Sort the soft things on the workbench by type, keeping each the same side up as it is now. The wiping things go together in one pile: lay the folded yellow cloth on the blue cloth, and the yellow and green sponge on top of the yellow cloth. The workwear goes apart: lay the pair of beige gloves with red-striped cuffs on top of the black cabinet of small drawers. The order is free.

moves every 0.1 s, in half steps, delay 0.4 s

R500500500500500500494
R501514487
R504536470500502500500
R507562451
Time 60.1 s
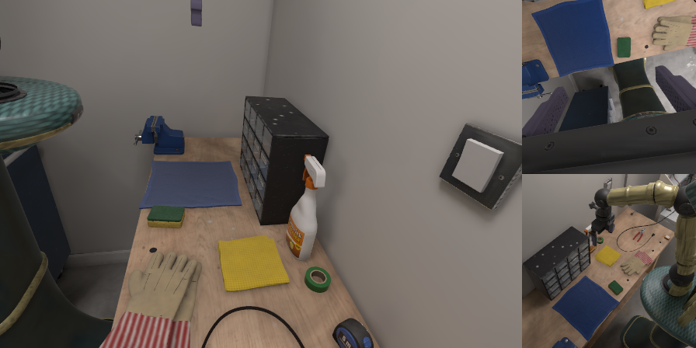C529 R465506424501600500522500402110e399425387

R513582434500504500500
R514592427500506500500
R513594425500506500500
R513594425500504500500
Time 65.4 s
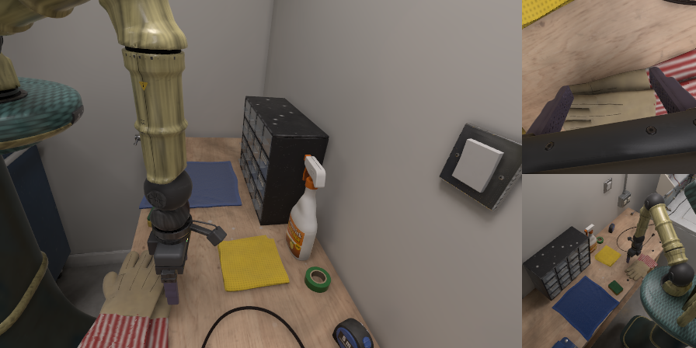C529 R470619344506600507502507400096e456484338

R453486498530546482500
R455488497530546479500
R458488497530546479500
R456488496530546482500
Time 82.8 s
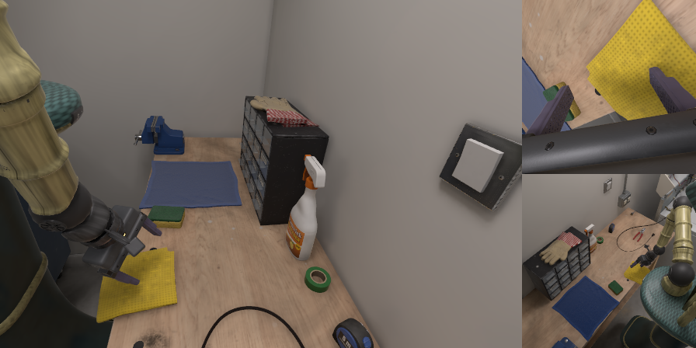C529 R449618353539581544474556421096e432496302

R452490477535540487500e345558448
R449494474534540489500e376554471
R449504474531538489500e421552486
R466532486520524492500e486556497
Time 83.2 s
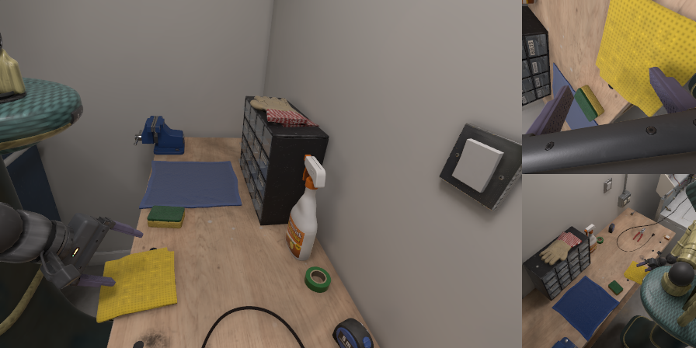C529 R440616349558565548461575446096e400509283

R484560496e534564506
R497574500e537566509
R503572500e518566510
R514552509e517548509
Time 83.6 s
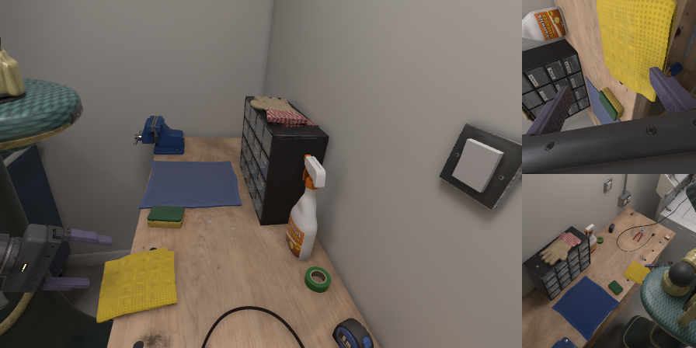C529 R430618344575550543457587475096e383521279

R528532517e520534509
R541516524
R542502526
R531484520
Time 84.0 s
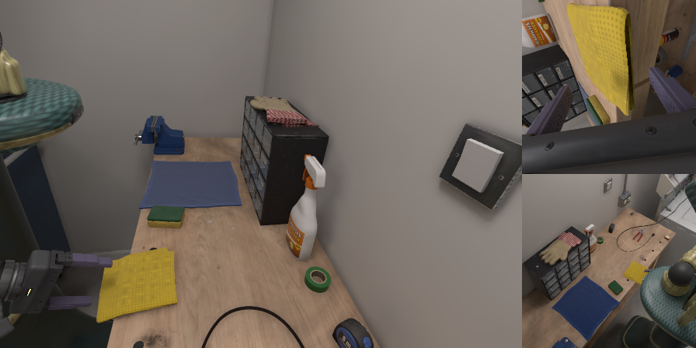C529 R432633345575549544458587475096e389535281

R520470514
R511462506
R506462503
R501474501
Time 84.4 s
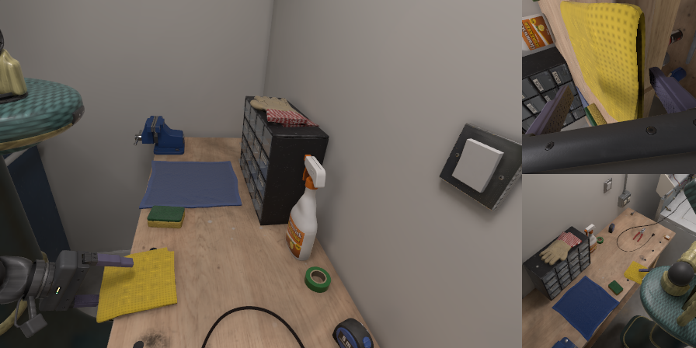C529 R439632350575550543457587475096e394538283

hold
R500498500
hold
hold
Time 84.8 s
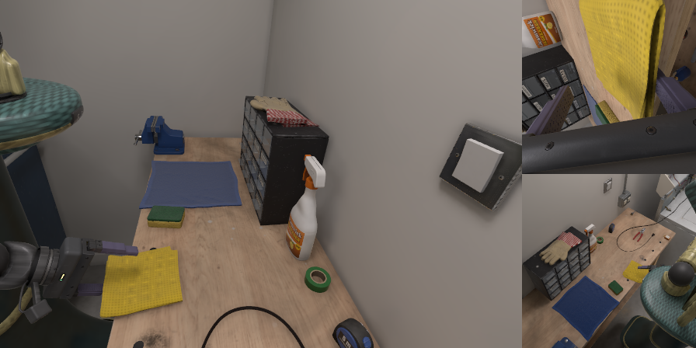C529 R441626351575550543457587475096e396531282

hold
R499500496
hold
hold
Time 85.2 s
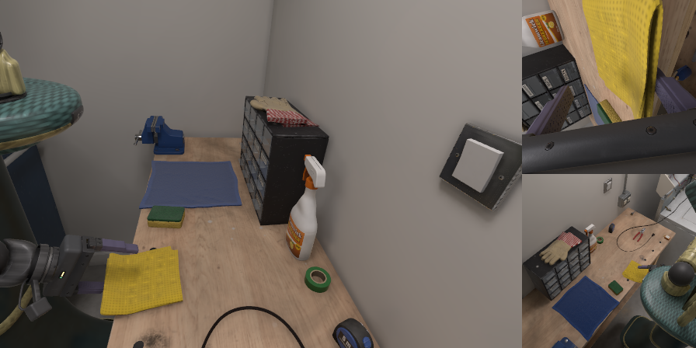C529 R441626351575550543457587475096e396531282

hold
R500500500501500501460
R497500500500500500460
R500500500500500500460
R501500499500500500460
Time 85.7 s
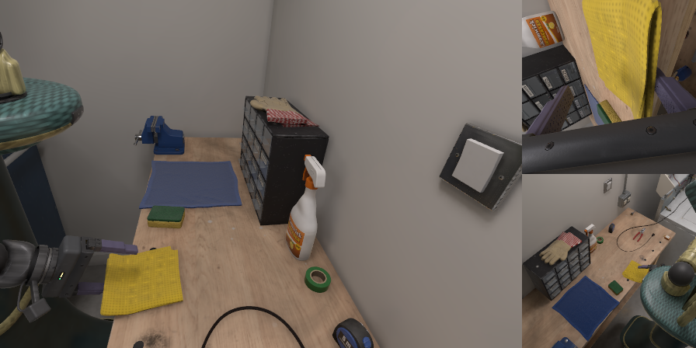C529 R441626350575550543457587475096e396531282

R501498499500500500460
R499498499500500500472
hold
hold
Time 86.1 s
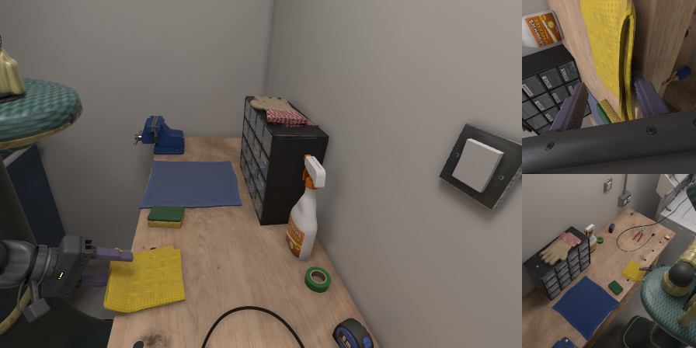C529 R441626350575550544457587475028e396531282

hold
R499500501
R508484506
R524458510
